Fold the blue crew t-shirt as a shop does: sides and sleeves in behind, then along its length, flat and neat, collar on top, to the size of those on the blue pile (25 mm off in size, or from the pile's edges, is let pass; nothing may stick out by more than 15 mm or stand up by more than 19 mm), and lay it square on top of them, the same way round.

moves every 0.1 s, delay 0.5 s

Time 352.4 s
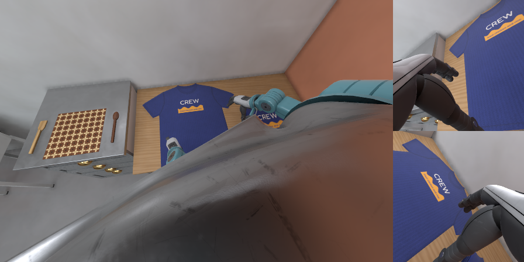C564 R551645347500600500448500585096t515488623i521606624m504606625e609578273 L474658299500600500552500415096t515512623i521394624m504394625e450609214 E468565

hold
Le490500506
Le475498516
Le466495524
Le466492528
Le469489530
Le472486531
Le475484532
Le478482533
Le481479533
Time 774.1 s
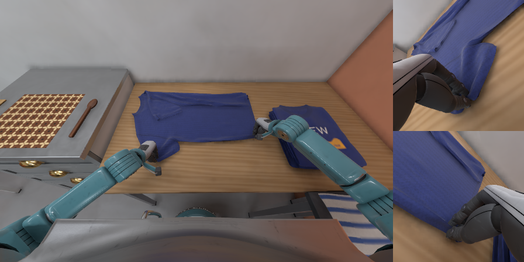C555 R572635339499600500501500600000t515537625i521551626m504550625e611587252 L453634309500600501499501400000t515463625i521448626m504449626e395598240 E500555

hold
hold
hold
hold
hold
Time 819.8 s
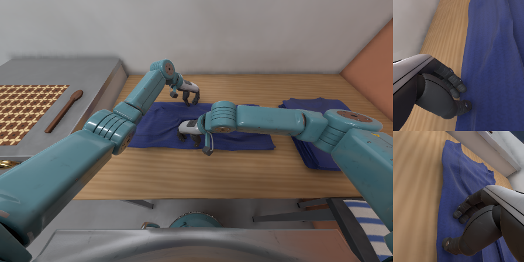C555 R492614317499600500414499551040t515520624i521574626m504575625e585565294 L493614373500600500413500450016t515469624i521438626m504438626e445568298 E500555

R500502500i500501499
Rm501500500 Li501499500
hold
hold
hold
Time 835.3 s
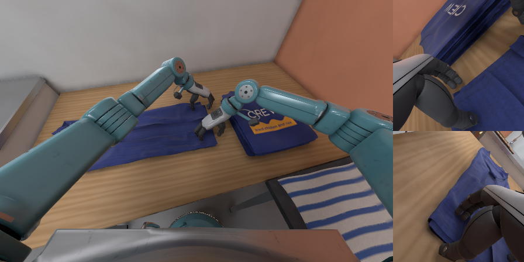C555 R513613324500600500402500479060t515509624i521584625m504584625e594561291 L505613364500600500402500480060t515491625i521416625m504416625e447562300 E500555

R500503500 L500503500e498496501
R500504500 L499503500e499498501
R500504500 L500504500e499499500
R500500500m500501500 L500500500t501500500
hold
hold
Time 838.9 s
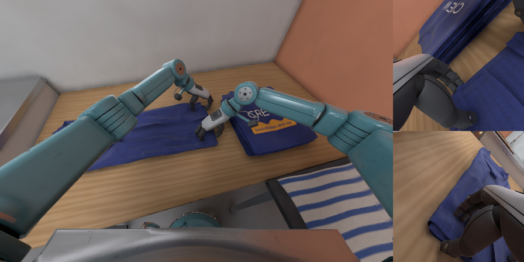C555 R513614324499600500402499479046t515516624i521577625m504577625e594562291 L505615365499600500402499480048t514488624i521425625m504424625e447561301 E500555

Rt499504500i500495500m500496500 L500504500i500505500m500505500
Rt500505500i500495500m500496500 Li500505500m500505500
Rt500505500i500495500m500496500 Li500506500m500505500
Rt500505500i500495500m500496500 Li500506500m500505500
Rt500505500i500495500m500496500 Li500506500m500505500
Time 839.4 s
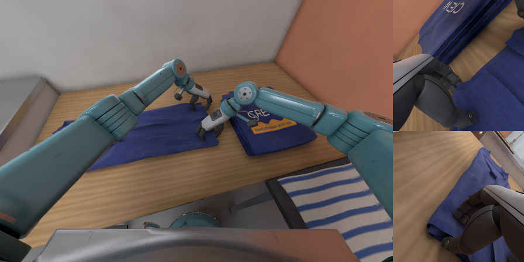C555 R512615324499600500402499479035t516521625i521572625m504571625e594562291 L505615365499600500402499480039t515487624i521433625m504432625e448560301 E500555

Rt500505500i500494500m500496500 Li500506500m500505500
Rt500505500i500494500m500496500 L499505500i500506500m500505500
Rt500505500i500494500m500495501 Li500507500m500505500
Rt500505499i500493499m500495500 Li500507499m500505500
Rt500505500i500493500m500495500 Li500507498m500505500
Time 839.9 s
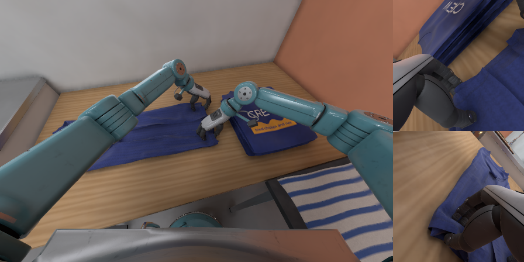C555 R512614324499600500402499479024t515528625i521567626m504566625e594562291 L505615365499600500402499480032t514487624i521441626m504440625e448560301 E500555

R502504500t500505500i500493500m500494500 Lm500505500
Rt500505500i500498500m500495500 Lm500505500
Rt500507500i500500499m500494500 Lt501486499i500505498m500503498
Rt500508499m500493499 L500504501t503471495i498514494m500507496
R502504501t501512496i500490497m500495497 Lt504458488i497521488m501511493
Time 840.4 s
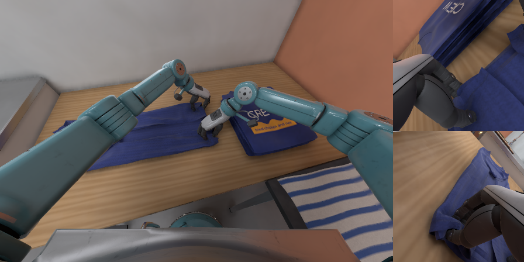C555 R512614324499600500402499479011t515535624i521561626m504560625e594562291 L505615365499600500402499480023t514487624i521450625m504447626e447561301 E500555

Rt503525489i499480493m501491495 L501504500t504463487i497518489m501511494
Rt505536481i498473489m501487493 Lt504466487m501511495
Rt505538479i498473487m501486493 Lt504465487
Lt505465486m501511494
Rt505539479 Lt505464486
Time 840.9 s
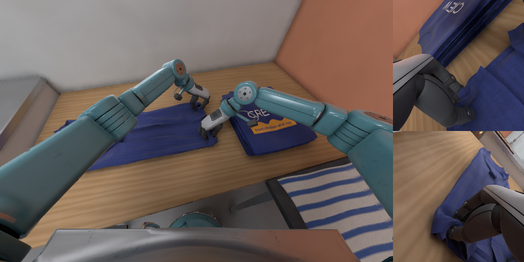C555 R512614324499600500402500479005t515537626i521559626m504556627e594562292 L505615365499600500402499480003t515475623i520459622m504454623e448560301 E500555

hold
Lt504464485
hold
hold
hold
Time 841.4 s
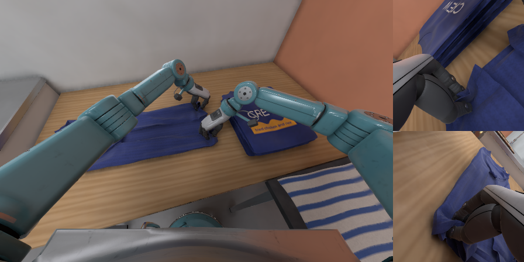C555 R513614324500600500402500479002t515538625i520555626m503555625e594562291 L505615365500600500402500481001t515472623i521457623m504455625e447561301 E500555

hold
R501504500
hold
hold
hold
hold
hold
hold
hold
L500503500
hold
L500504500
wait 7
R499500500 L498500500500499499500
R496496500 L495496499
R494493499 L492492499i497520488
R493490498501500500500 L492490498
R492488498 L492489498501499500500
R491487498501500500500 L491488498
R491487498501499500500 L490487498
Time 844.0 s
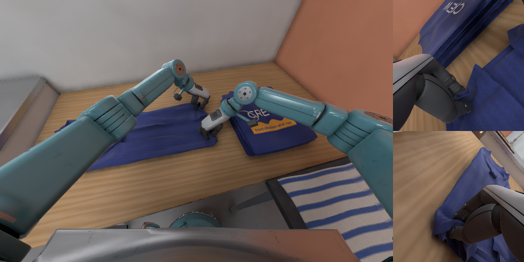C555 R512614324500600500402500479002t514538625i520555626m503555625e593562292 L504614364500600500402500480001t515472623i521457623m504454625e444562301 E500555

R491487498 L490486498500499500500
R490486498501500501500 L490486498501499500500
R489485497501500501500 L488486497501499500500
R488485497 L487485497
R487485497501499500500 L487484497501500501500
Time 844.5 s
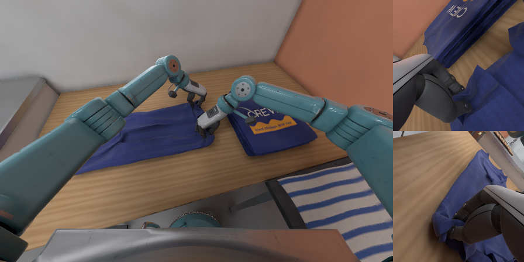C555 R508608323500600502402501479002t514538625i520555626m503555625e591559293 L500608363500600501402501479001t515472623i521457623m504454625e437562301 E500555

R487484497 L486484497
R487484496501500500500 L485484496501500500500
R486483496501500501500 L486483496501499500500
R485483496502500501500 L486483496
R486483496e491488506 L485483497501500500500
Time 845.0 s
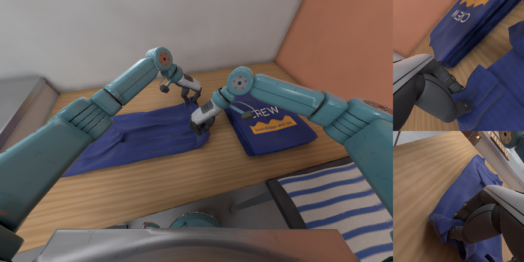C555 R502600321500600503402500478002t515538625i520555626m503555625e588556296 L493601362500600503403501478001t515471623i521457623m504454625e428561301 E500555

R486483496501500500500 L484483497502500500500
R485483497501500500500 L485483496
R485483496 L485483496501500501500
R486483496501500501500 L485482496501500501500
R486483496502499501500 L485482496
